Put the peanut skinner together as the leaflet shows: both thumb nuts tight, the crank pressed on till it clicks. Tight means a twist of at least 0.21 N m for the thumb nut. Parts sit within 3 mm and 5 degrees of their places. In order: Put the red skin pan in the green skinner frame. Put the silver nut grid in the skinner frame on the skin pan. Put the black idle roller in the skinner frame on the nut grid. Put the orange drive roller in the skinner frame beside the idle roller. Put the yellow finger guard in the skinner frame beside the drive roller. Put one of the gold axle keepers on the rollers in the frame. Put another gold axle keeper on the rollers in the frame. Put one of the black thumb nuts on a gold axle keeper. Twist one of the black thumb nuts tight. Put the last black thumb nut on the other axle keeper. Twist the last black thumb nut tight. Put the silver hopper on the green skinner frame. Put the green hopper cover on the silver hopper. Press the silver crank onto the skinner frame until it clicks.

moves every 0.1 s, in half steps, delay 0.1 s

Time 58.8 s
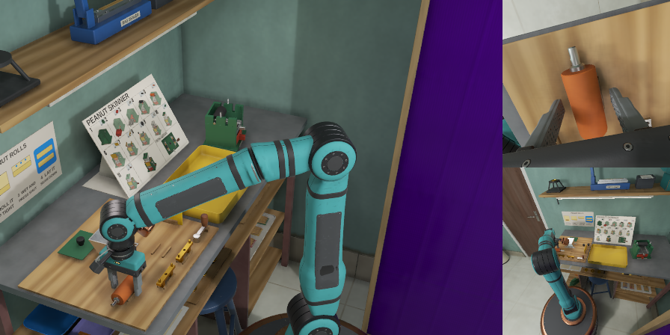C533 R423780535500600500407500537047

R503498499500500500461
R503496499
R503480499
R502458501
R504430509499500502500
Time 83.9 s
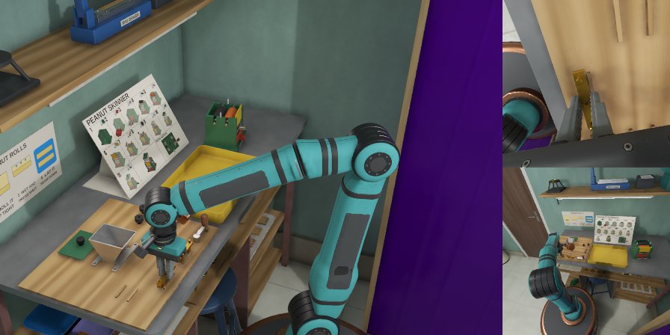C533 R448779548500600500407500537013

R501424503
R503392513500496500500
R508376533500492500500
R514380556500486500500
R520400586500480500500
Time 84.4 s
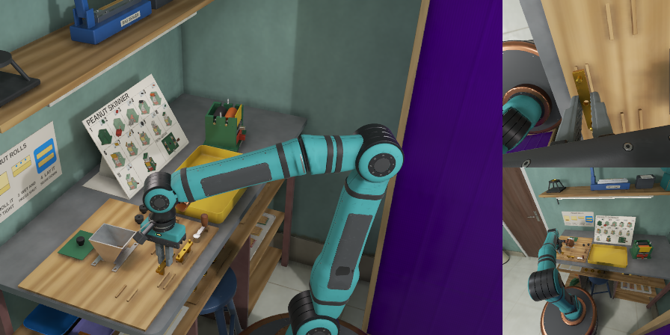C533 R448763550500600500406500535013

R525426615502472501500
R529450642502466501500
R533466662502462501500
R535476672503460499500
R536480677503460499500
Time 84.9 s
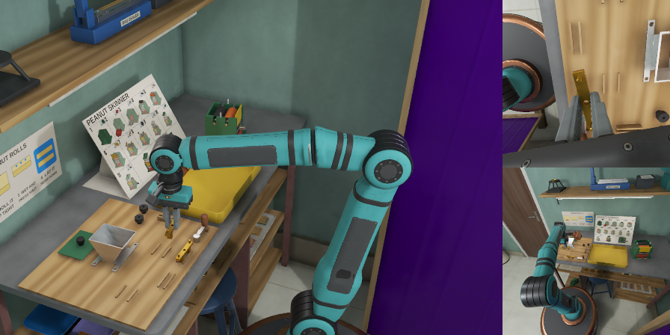C533 R452751571500600499402500518013

R537482680503460499500
R537484680503458499500
R537484680503458499500
R537484680504458500500
R537482680504458502500
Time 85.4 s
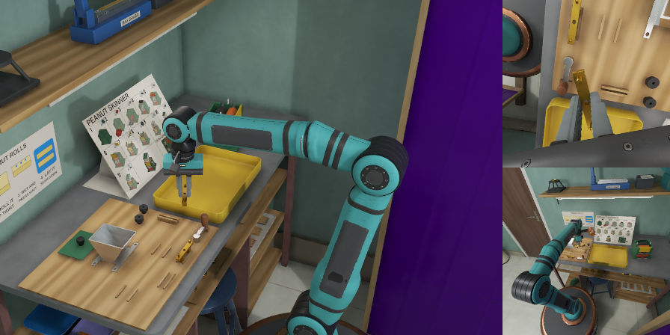C533 R458748604500600499400500491013

R537484680502458501500
R537482680502458501500
R536484682503458499500
R538482683503458499500
R538482683503458499500
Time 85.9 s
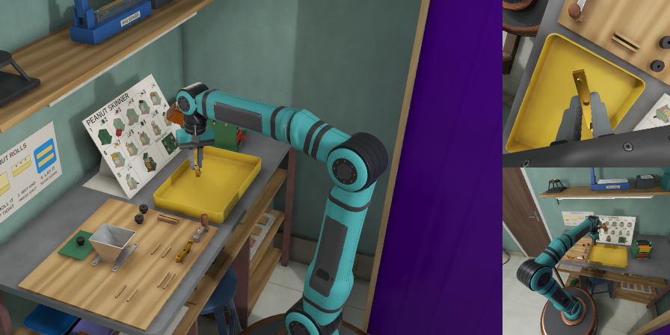C533 R464744642499600499407499462013

R539482681503458499500
R539484681503458499500
R537484680503458499500
R537484680503458499500
R536482682502458501500
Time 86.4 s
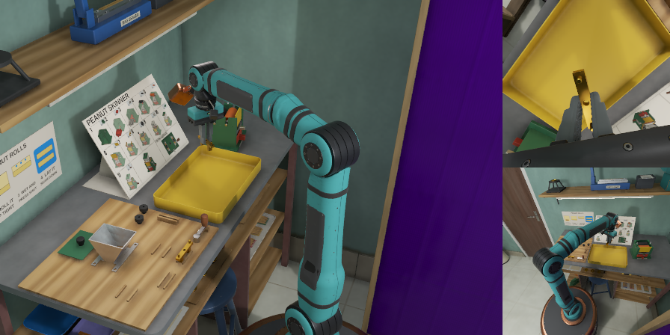C533 R470741676500600500421500438013

R539482681500458500500
R539482681500458500500
R539484681501458498500
R537484680503458499500
R537484680503458499500
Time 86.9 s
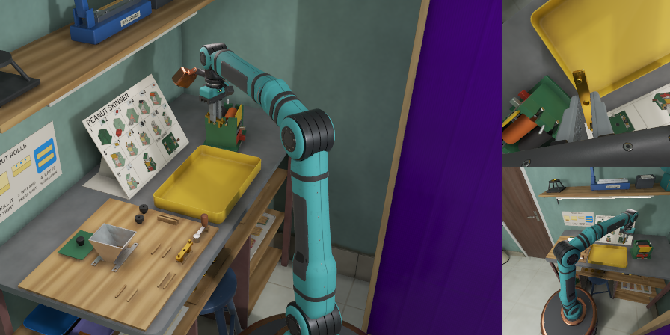C533 R475739707500600499439499421013

R536482677502458501500
R536482677500458500500
R536486668500460500500
R533494653500464500500
R528504631501470498500
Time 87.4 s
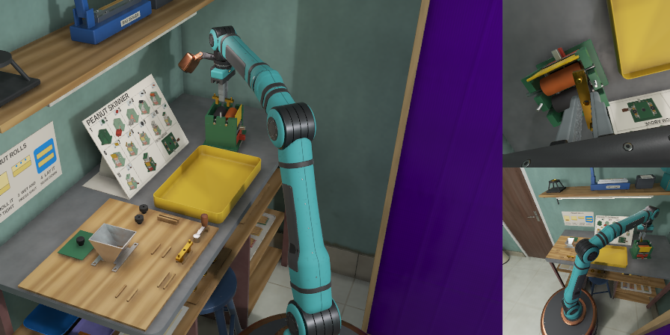C533 R480736741500600500463499407013

R522516603503476499500
R518528572503482499500
R512538544
R507540521500494500500
R504534509
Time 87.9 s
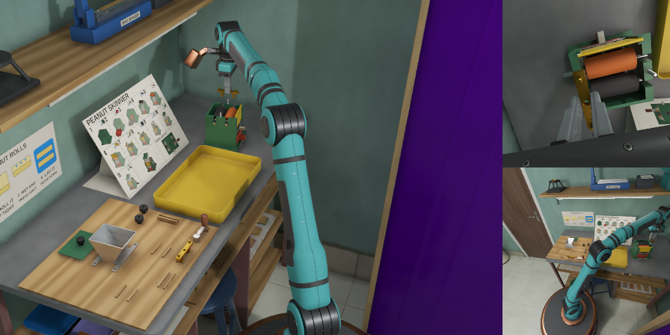C533 R484740761500600500479500402013

R502524501
hold
hold
hold
hold
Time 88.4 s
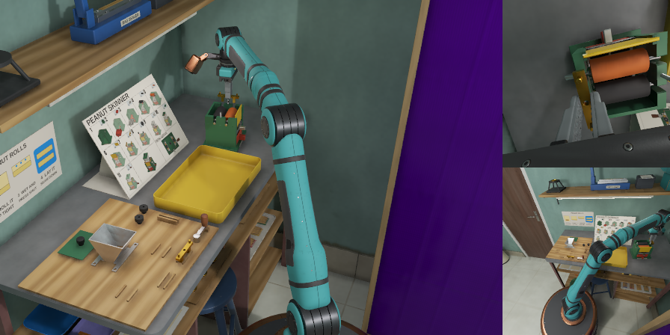C533 R484745762500600500479500402013

hold
R501500498
R501506498502500501500
R501512498
R501514498
R501514498
R503510499
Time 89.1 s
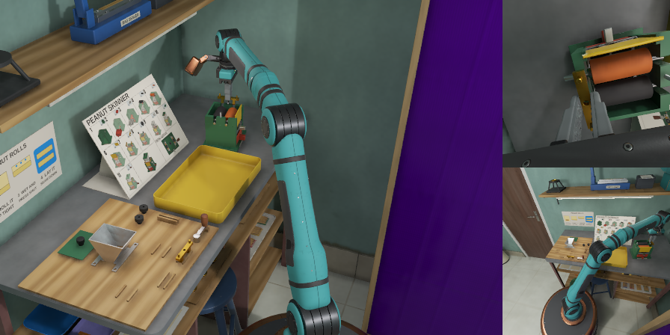C533 R484747762500600500479500402013

hold
hold
R502496496
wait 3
R501504498
R503512499
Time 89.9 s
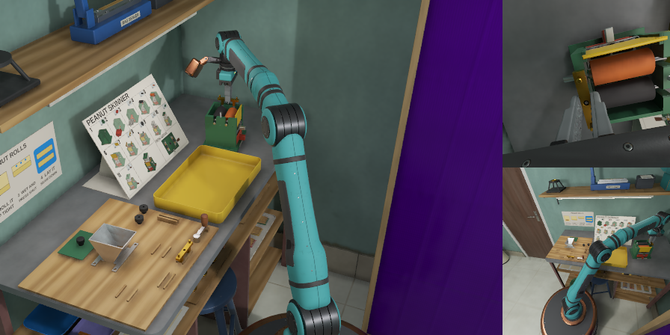C533 R484748762500600501479500402013

R503518499
R504520497
R502514496
hold
hold
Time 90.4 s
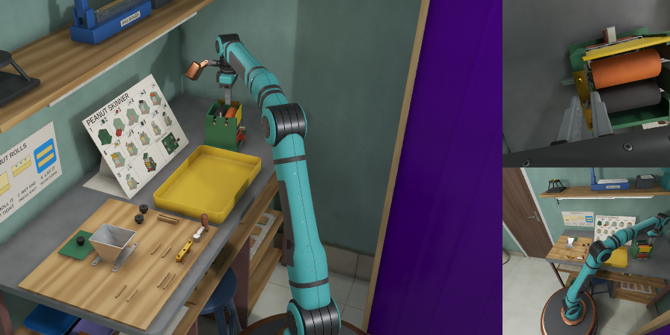C533 R484752762500600500479500402013

hold
R501498498500500500513
hold
hold
hold
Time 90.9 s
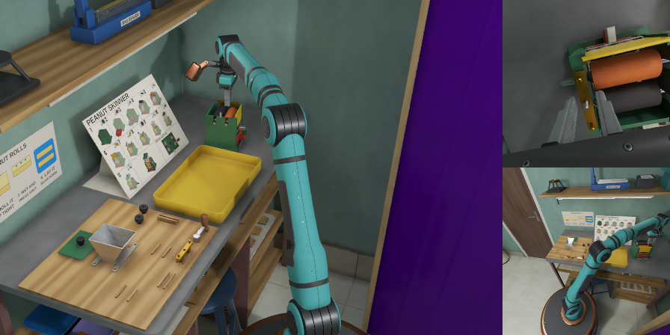C533 R484752762500600500479500402026

R504492497
R504468497
R503440495
R500408482500496500500
R495396462500492500500
R488422418500482500500
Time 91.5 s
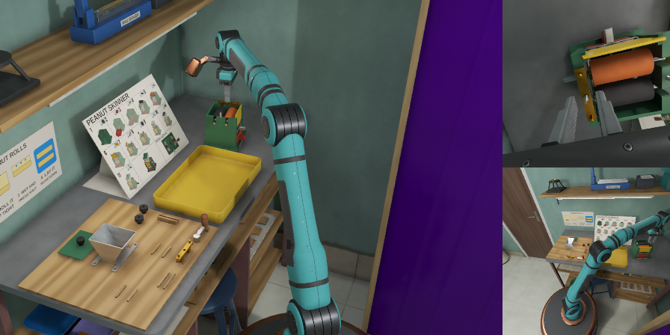C533 R484744761500600500480500402026

R482462375500474500500
R477498341500468500500
R473518323500464500510
R474528317499462502500
R473530314499460502500
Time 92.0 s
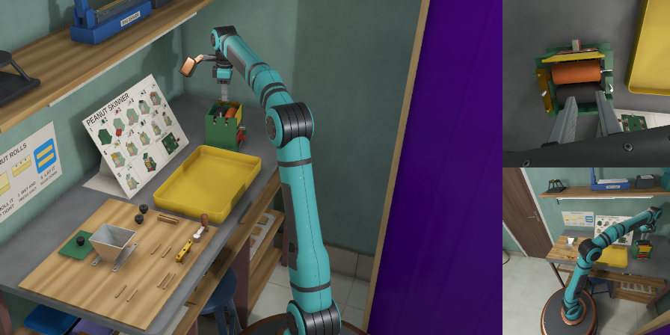C533 R481739737500600501498501400036

R474530315499460502500
R473530314500462500500
R473532314498462499500
R473532314498462499500
R473530314497460501500
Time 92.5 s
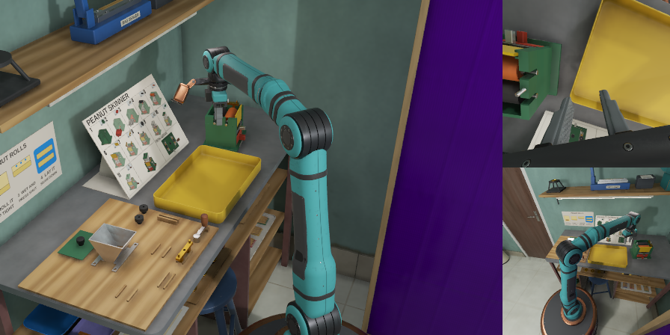C533 R476745702500600501524501403036

R473530314499462502500
R473530314499462502500
R473530314499462502500
R473530314497460501500
R473530314497460501500
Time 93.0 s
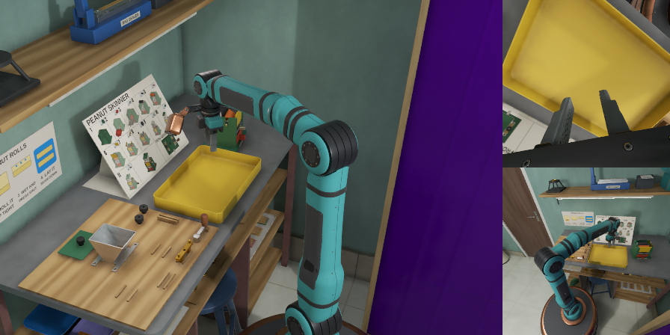C533 R472751671500600501545501411036

R472530316497460501500
R472530316497462501500
R472530316497462501500
R473530314497462501500
R473530314497462501500
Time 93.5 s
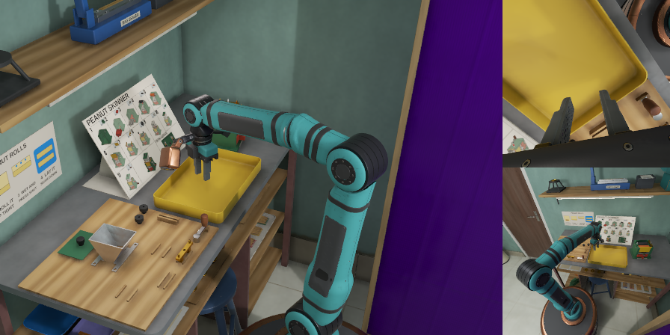C533 R467757636500600501567500425036

R471530313499460502500
R471532313499460502500
R470532315497462501500
R473530323497464501500
R474528337497466501500
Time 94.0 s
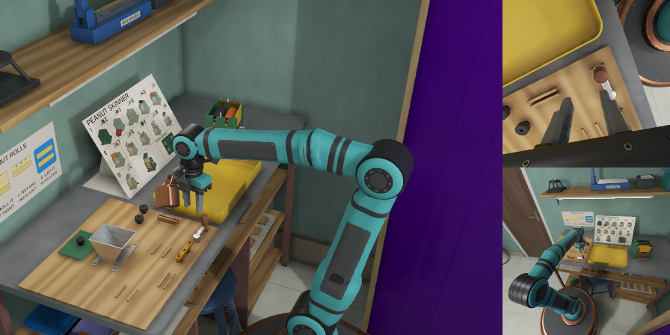C533 R462764601500600501584501445036

R478526361497470501500
R481524390497476501500
R487522424
R491520455498492499500
R496514478
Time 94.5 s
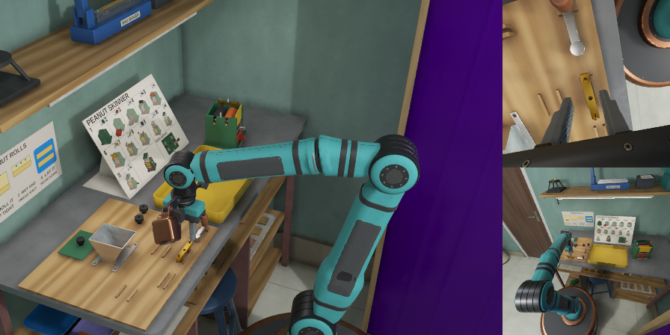C533 R459770575500600501593500462036

R498510490
hold
R499502497
hold
hold
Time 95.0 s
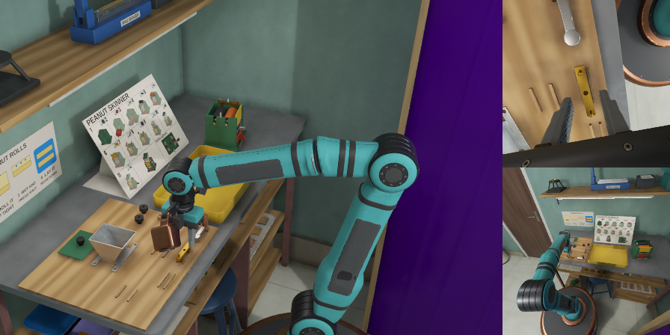C533 R458772573500600500593500463036

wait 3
R499498497
hold
hold
R501502498
R501508498
R501516498
R501522498
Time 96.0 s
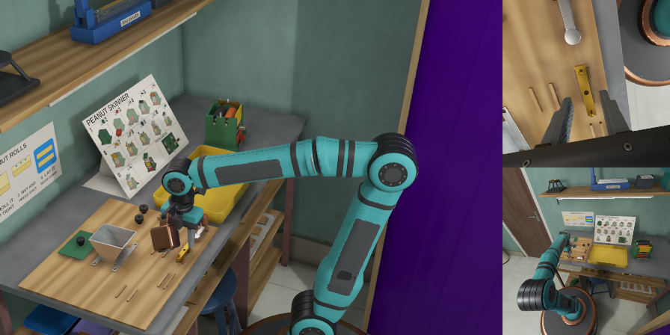C533 R458772573500600500593500463036

R501528498499500502500
R501530498
R501526498
R501520498
R501512498
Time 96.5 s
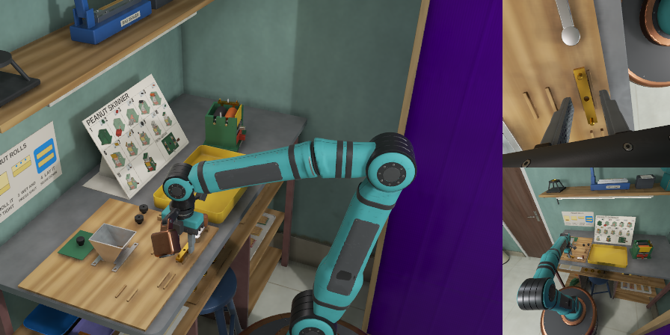C533 R458777573500600500593500463036

hold
hold
hold
hold
R501498498500500500464
hold
